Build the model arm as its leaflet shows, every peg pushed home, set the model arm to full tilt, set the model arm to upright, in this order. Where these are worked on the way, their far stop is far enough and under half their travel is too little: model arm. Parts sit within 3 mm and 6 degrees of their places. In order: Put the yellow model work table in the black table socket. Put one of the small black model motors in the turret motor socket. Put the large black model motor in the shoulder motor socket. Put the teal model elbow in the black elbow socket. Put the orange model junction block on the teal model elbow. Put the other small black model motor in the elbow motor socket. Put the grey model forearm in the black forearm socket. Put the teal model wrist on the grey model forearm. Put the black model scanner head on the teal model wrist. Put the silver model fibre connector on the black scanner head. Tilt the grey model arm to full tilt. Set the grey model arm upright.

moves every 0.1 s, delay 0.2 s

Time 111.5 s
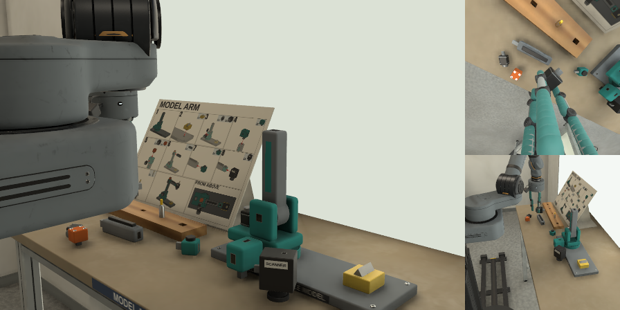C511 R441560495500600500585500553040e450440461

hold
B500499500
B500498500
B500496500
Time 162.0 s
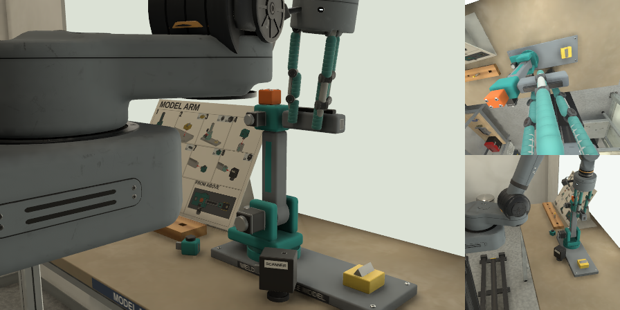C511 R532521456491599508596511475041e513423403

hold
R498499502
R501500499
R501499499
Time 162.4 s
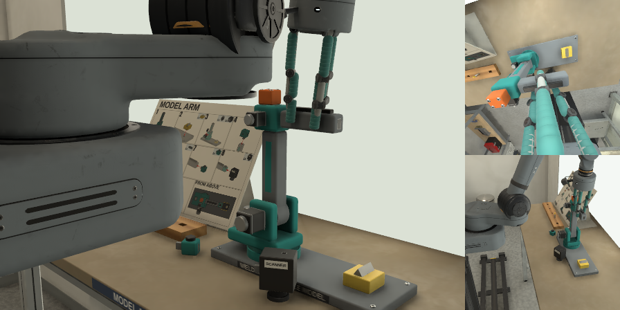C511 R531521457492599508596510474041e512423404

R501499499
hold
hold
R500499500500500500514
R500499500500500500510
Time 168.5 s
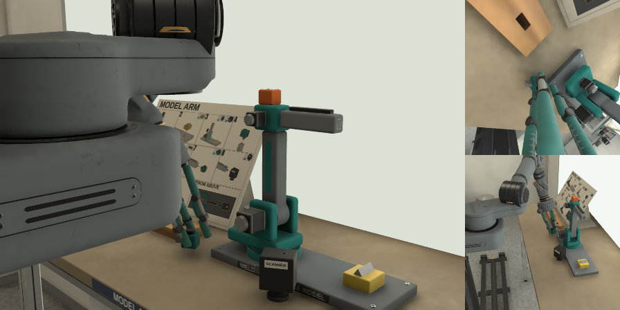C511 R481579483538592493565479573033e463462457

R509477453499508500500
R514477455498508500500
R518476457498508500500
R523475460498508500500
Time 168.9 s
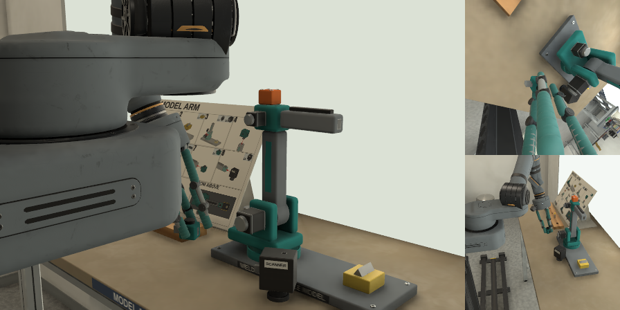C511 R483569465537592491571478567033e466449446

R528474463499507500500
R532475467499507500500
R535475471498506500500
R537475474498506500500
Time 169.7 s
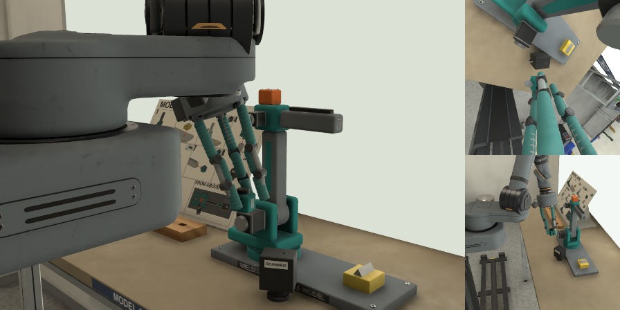C511 R509548436533593482583480552033e488428422

R544475488500506499500
R544474492499506499500
R544474497499506499500
R544474503499507499500
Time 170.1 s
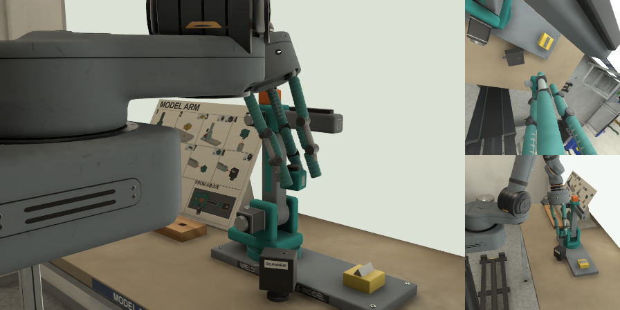C511 R527537429531593479587480545033e500422409

R543475509500508498500
R538477518500508498500
R530480525499508499500
R511489526499505499500
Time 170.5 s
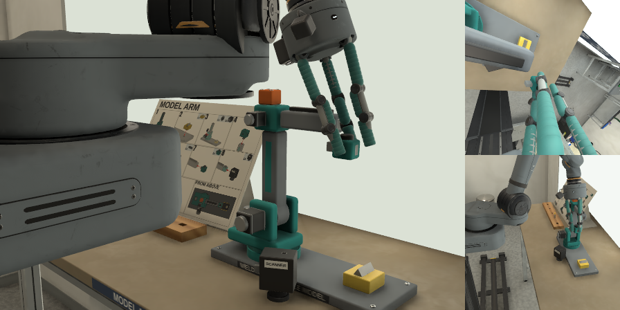C511 R546526429529593476592481535033e508422404

R495497522
R491499512
hold
R500500501
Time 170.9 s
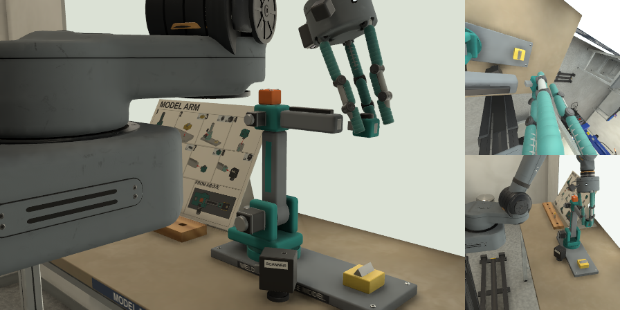C511 R552520439527592472594481528033e510425412

R501501501
hold
hold
R497500502
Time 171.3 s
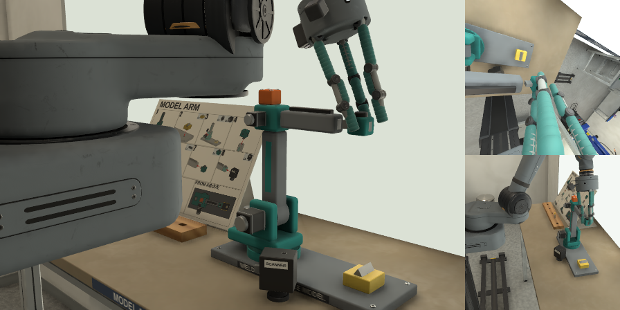C511 R551520440528592473594480528033e510425412

R495501504500501499500
R495501506
R495500505
hold
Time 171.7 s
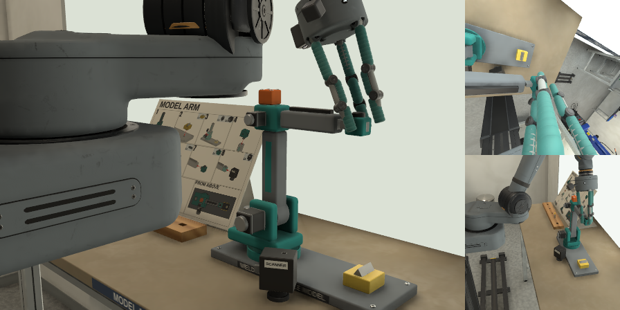C511 R550520441528592473594480527033e509425413

hold
hold
hold
hold
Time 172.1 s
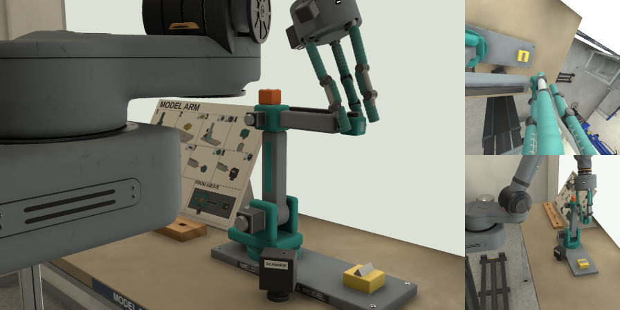C511 R549520442528592473594479527033e508425414

hold
hold
R501500500
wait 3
R497500503
R494500505
R493499506
R495499506
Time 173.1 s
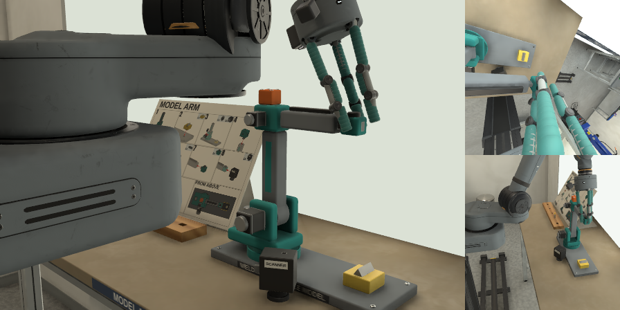C511 R549520442528592473594479527033e508425414

R497500504
hold
R500500500501500500500
R502500498
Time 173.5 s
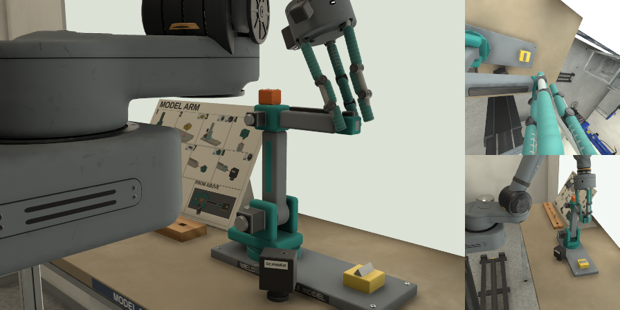C511 R547520443529592472594479527033e508426416

hold
R502500498
hold
hold
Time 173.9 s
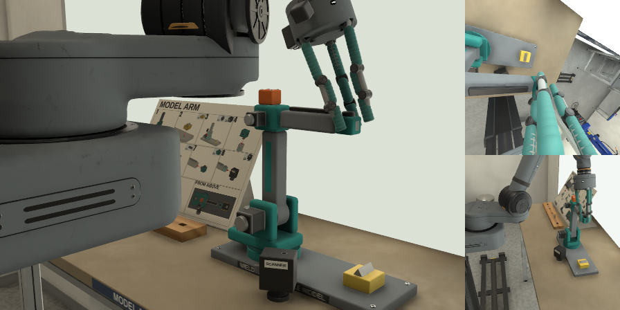C511 R547520443528592473594479527034e508426415

R501500499500500500515
R501500499499500499510
R500500500
R499500501500500500500
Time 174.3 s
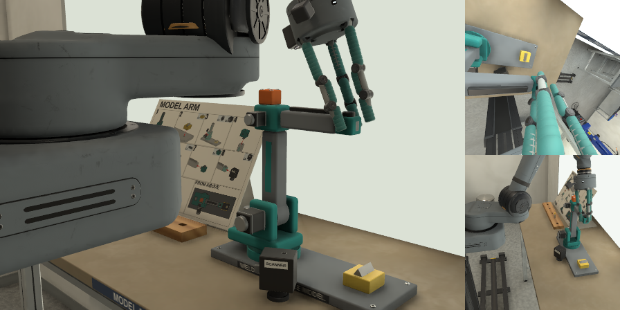C511 R547520443528592473594479527038e508425415

hold
hold
R496487503
R492475506500500500520
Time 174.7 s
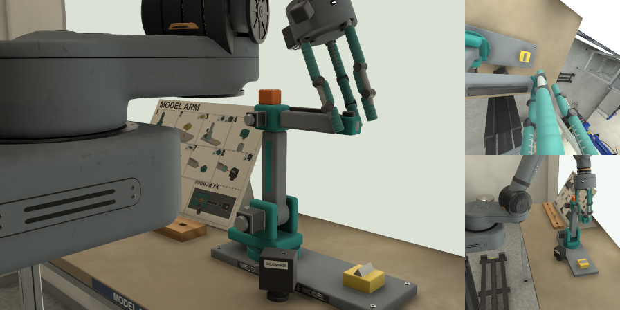C511 R547520443529592473594479527044e508426415

R486469502500498500500
R482471492500495500500
R475484479500490500500e485487467
R468500472499487500500
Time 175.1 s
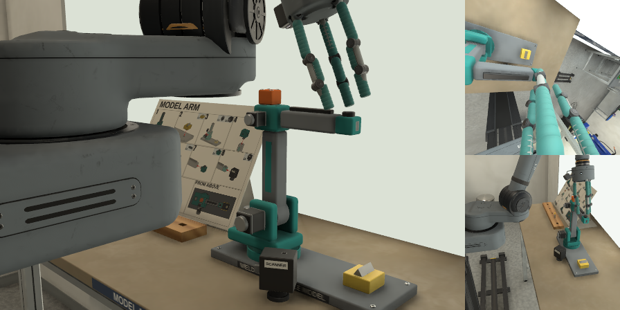C511 R543510444529592474593479529053e505423412

R467519475499487500500
R469533485499488501500
R474541493499489501500
R477544498499491501500
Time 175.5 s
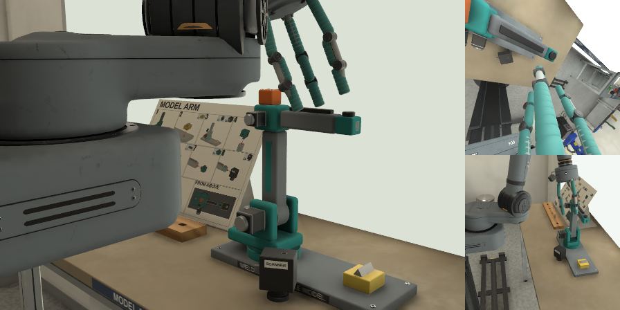C511 R530513434534592480586478546064e498418399

R480545501500491502500
R482546503500491502500
R485547506501491501500
R488547509501490501500
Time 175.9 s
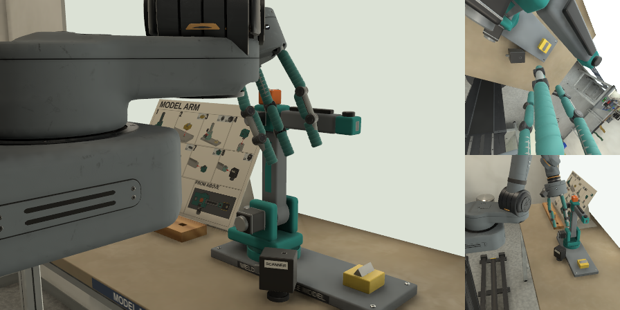C511 R521532434537591484578479558064e494420405

R490547510500490502500
R492545510500491502500
R498538507501494501500
R504529502
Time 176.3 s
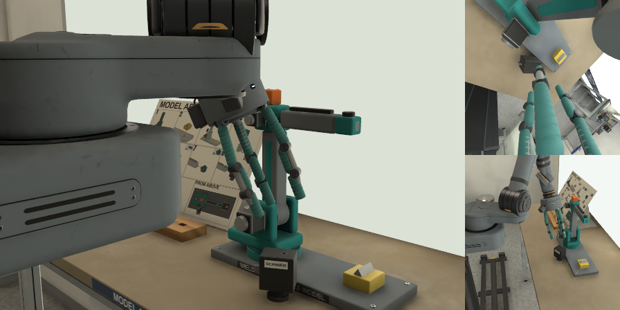C511 R516553438539592488569480569064e490429422

R505516499501499501500
hold
hold
hold
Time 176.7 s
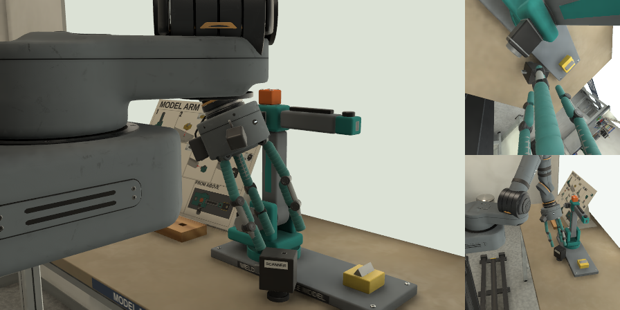C511 R517563439539592490567480572064e490439430

hold
hold
R504509499
R507518498
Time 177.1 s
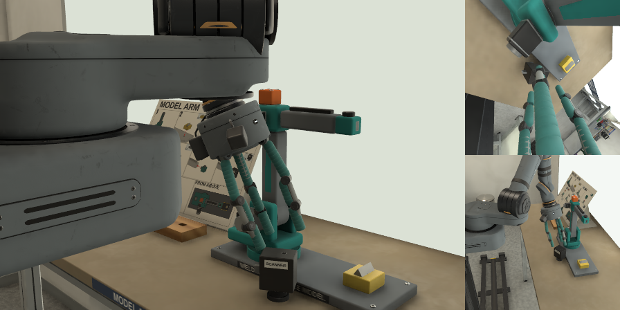C511 R517563439538592491566480572064e491439429

R509523497
R510524498501499500500
R509522498
R507518498
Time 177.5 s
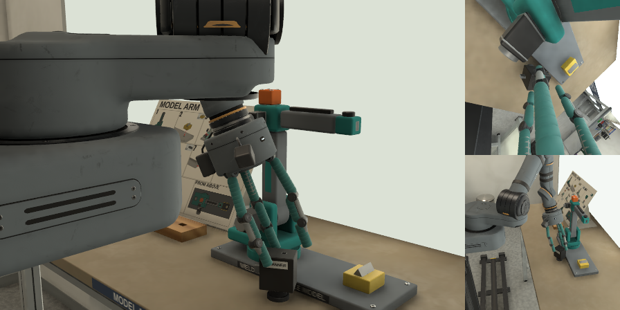C511 R520571438539592491566480572064e492445431

R504511499
hold
hold
R500499500500500501483
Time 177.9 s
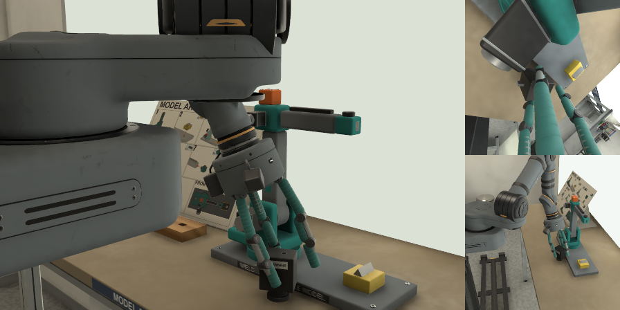C511 R523578438539592491566479572064e495452432

hold
R500500501500500500500
R500500500
hold
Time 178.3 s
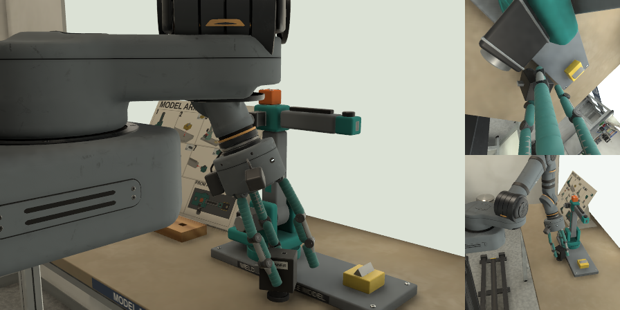C511 R523577438538592491566480572056e496452432

hold
hold
hold
R501487499
R503473495500502500500
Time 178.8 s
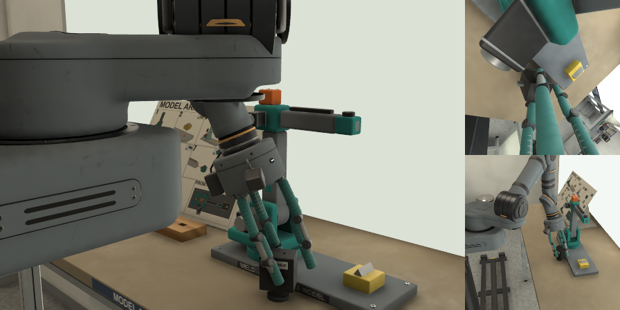C511 R523577438538592492566479572050e495452432

R510467484500506500500
R517468474499509500500
R521468470499511500500
R523467471499511500500
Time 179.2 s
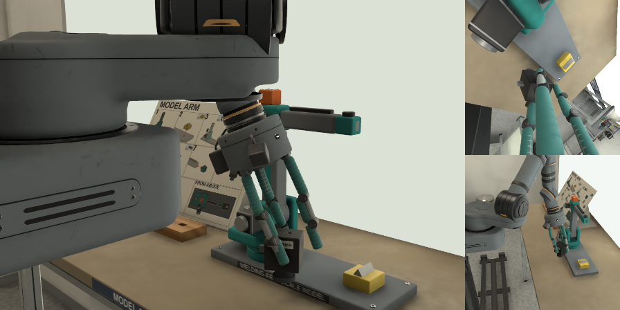C511 R526566433538592490570479568050e497443427

R524466473499511499500e517475463
R526466476499510499500e515477459
R529465481500509500500e515482462
R532465487499509500500e513484467
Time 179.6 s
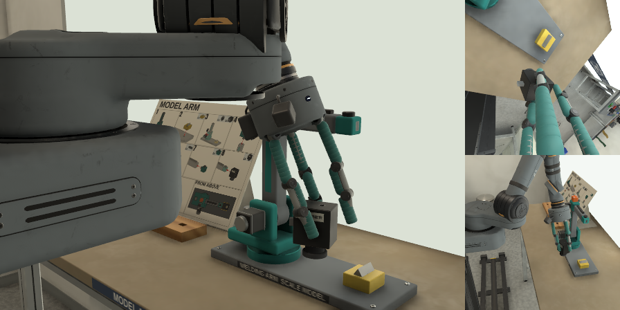C511 R536552421535592484580479557050e505431413

R533465497499509499500e510489477
R534466505499509499500
R533466513499510499500
R531467519499511499500
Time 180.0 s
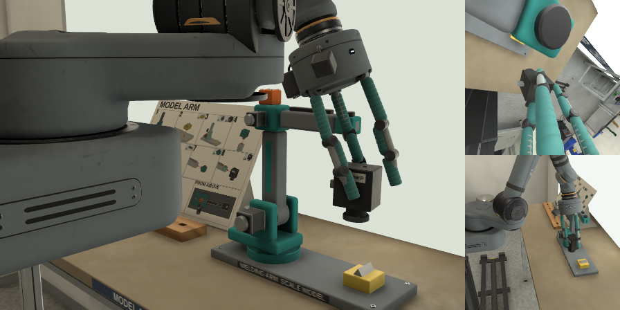C511 R549537416532592479587480545050e511424398

R526470524500510498500
R520474526500509498500
R506484524
R495494519499502499500
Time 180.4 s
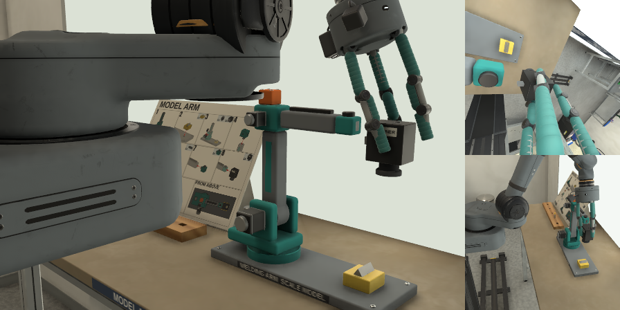C511 R560523424528593474593481531050e515424399

R493499511
hold
R500500500501500500500
hold
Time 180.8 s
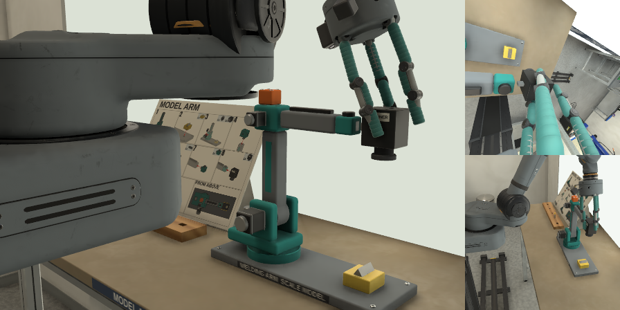C511 R559520431528592472594480528050e515425405

hold
hold
hold
R500500501
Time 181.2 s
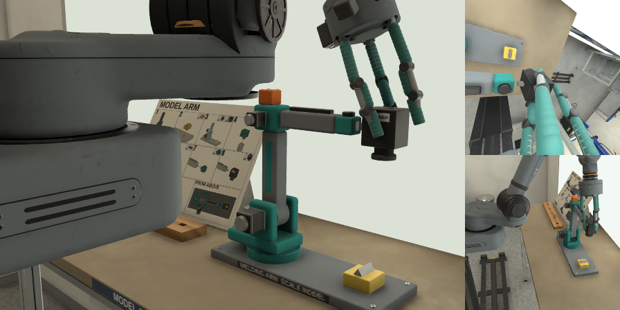C511 R559520431528592473594480528050e515425405

hold
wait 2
R497500502
R495500505
R495500506
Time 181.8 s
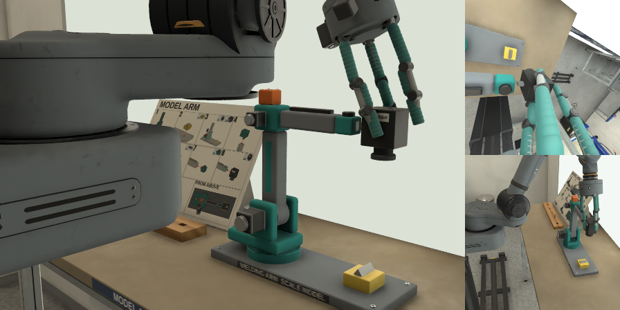C511 R559520431528592473594480528050e515425405

R496500505500500501500
hold
hold
R500500500
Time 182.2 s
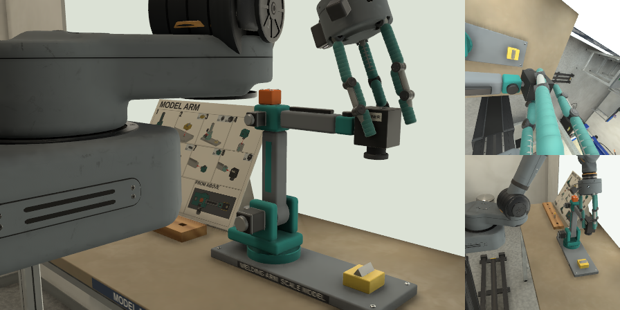C511 R557520433527592473594481528050e514425407

hold
hold
R498500502
R496500505500499500500
R495500506
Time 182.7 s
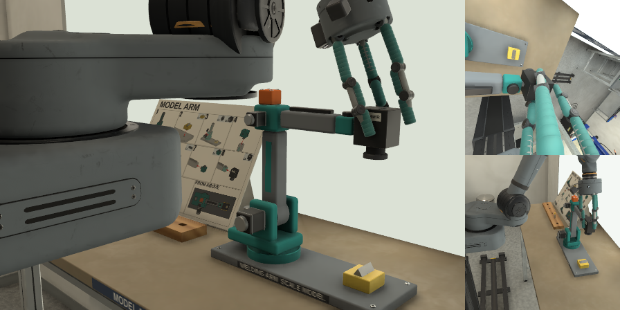C511 R557520433527592473594481528050e514425407

R496499505
R496500504
R497500503
R499500501
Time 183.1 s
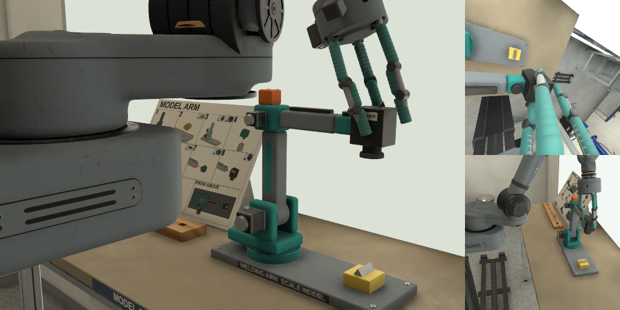C511 R556520434528592473594480529050e513426408

R501500499
hold
R501500499
hold
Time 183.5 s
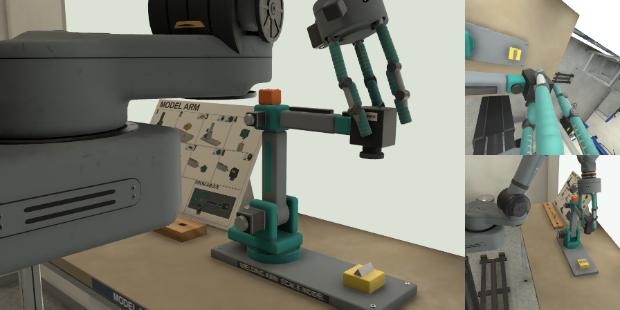C511 R556520434527592473594481529050e513425408

hold
R500500500500500499514
R500500501500500499509
hold
hold
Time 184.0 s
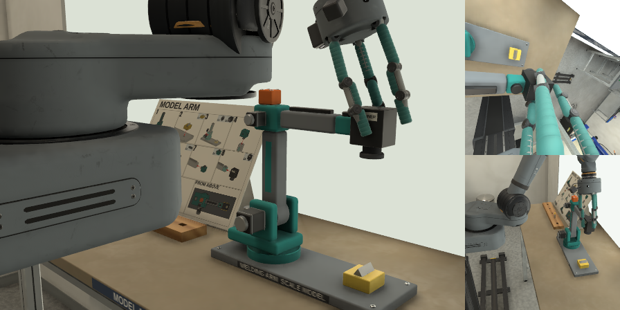C511 R556520434528592473594480529052e513425407

R499500500
hold
hold
hold
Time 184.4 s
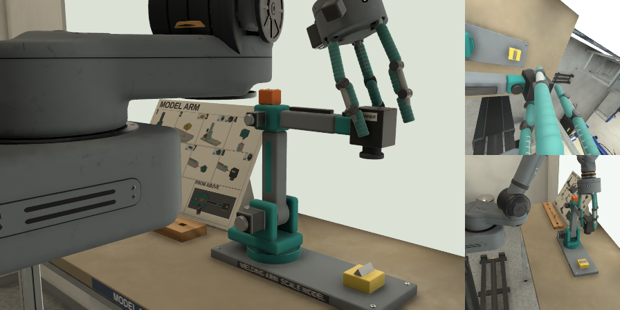C511 R556520435528592473594480529059e513425408

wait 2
R496486504
R492473509
R485467516500501501500
R480468522501502501500
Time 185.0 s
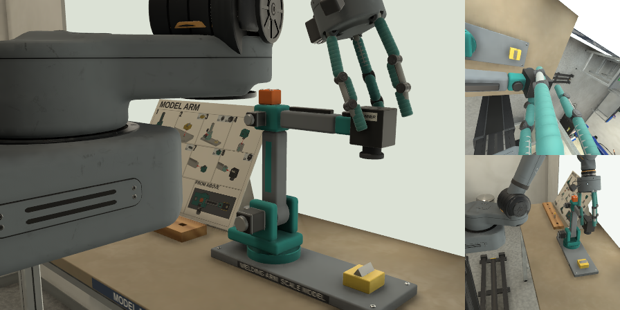C511 R555516436528592473594480529059e512425407

R475471530501503501500
R470476534501504501467
R467480537502504501500
R465483538503504501500
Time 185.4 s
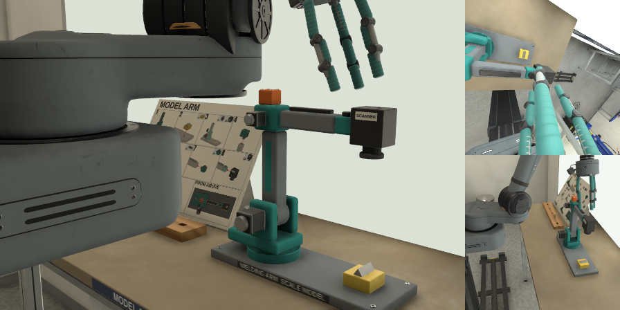C511 R546503446525593475595481525059e507423410

R464486538503504502500
R464489539502505502500
R463495539502505502500
R461500539503505501500
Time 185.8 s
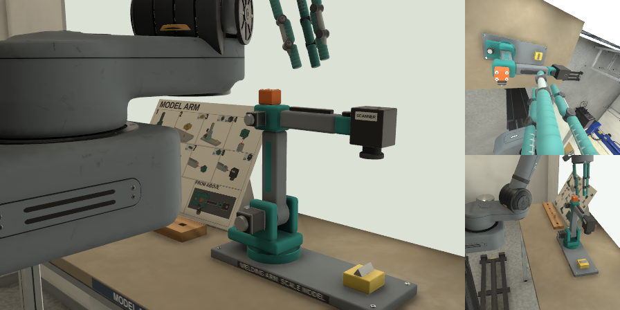C511 R530496462521595477597483518033e501425420

R461506537504505501500
R461511536504505502500
R463517534504504502500
R464523533504504502500
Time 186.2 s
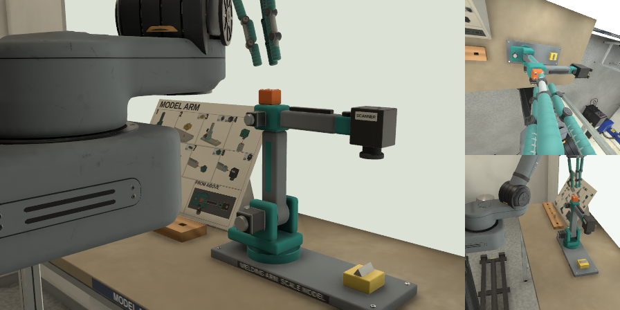C511 R514497478518596480598484510026e493430434

R464527532504505502500e488520522
R465530530504505502500
R468532529504505502500
R469534528505506503500
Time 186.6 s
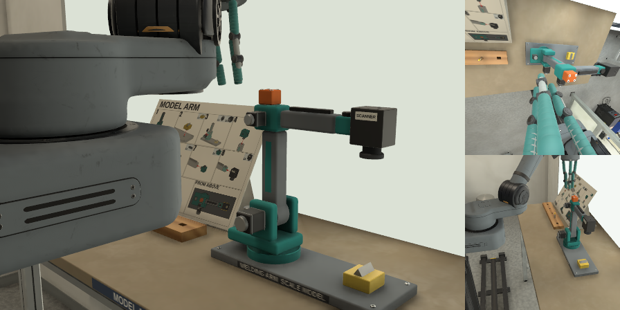C511 R498507492514598483599487502026e486438445

R469536527505506503500
R471537526505505503500
R472539526505505502500
R472540526505506502500
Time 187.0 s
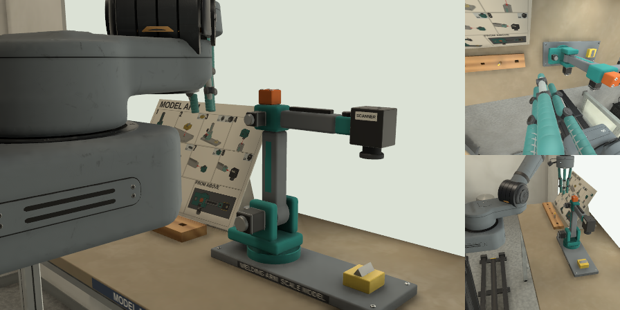C511 R485522503509599487599490494026e481447453

R472540525506506503500
R474541524506506503500
R475542524506506503500
R475542524505505502500
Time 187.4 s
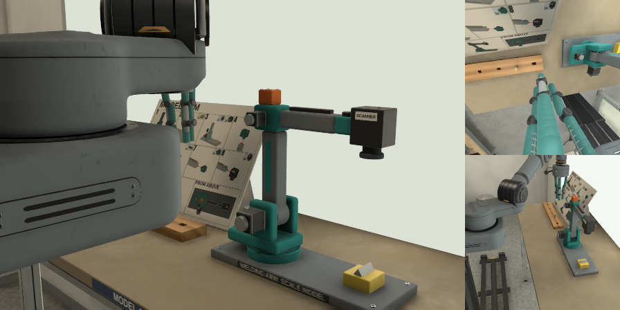C511 R473539514505600492599494485026e475459461

R476542523505505502500e487537512
R478542521505505502500
R487538515504504502500
R494531508
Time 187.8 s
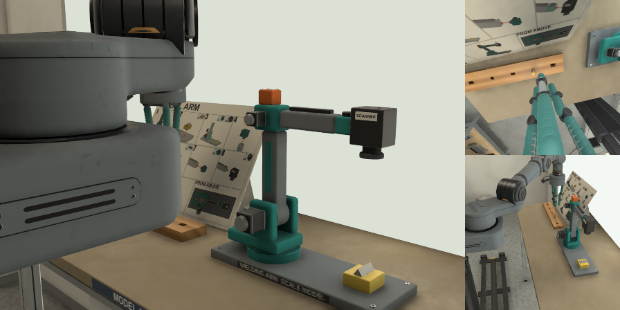C511 R462557523502600497597497477026e469474467

R499518504
hold
hold
R500500500501500500500
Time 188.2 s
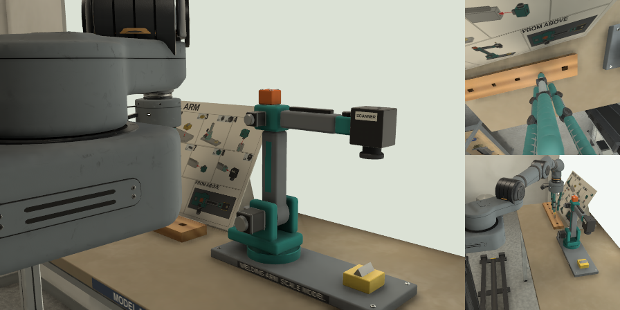C511 R459568526501600499597499474026e466484469

hold
hold
R500513500
R500527500
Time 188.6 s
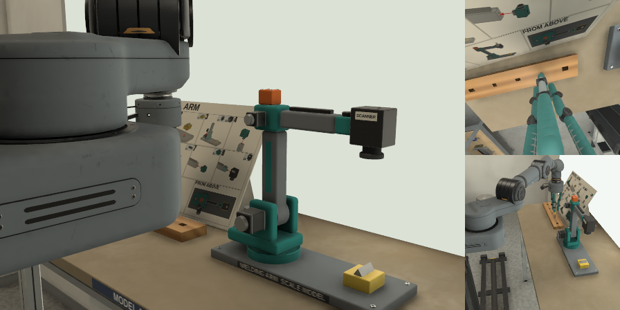C511 R459568526501600500597499474026e466484468

R500533500
R500529500500501501500
R500517500
hold
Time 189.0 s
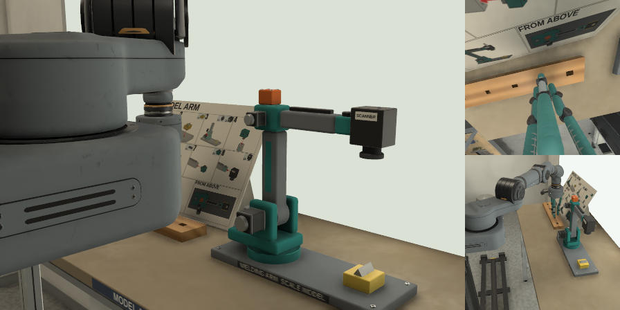C511 R459578526500600499597499474026e466490469

hold
R500500500500500500483
hold
hold
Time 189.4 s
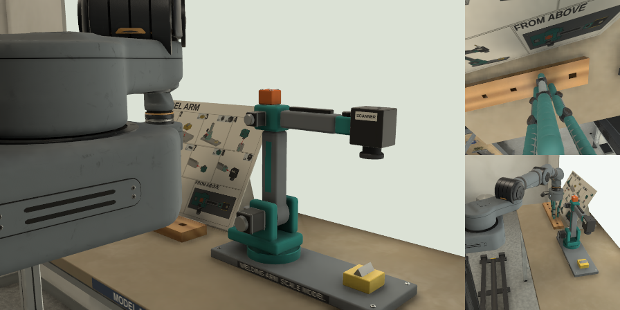C511 R459581526500600500596500473026e466493469

hold
hold
hold
hold
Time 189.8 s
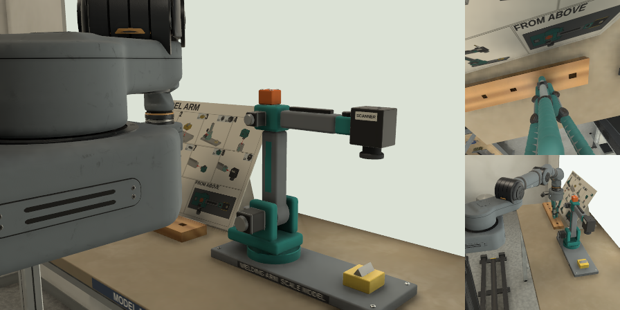C511 R459581526500600500596500473012e466493469

hold
R500485500
R500470499
R503460489e511468489
R505459478500501500500
R508458470499502500500
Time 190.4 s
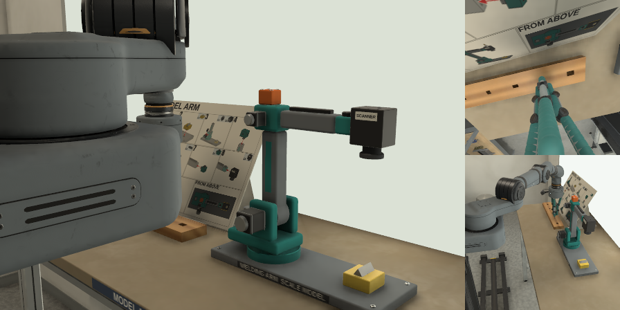C511 R459575526500600500596500473012e466488469

R508459465499503500500
R508460464498503500500
R510460463498503500500
R514460463498503500500
